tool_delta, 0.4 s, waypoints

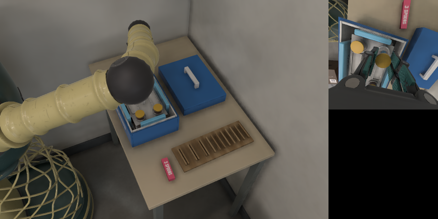R -90 992 952, 1 100 0, 91 -1 41, 36. Base. Camera 1161, 0 79 61, 100 0 0

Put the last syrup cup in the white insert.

R499499526501500500490 B500500500
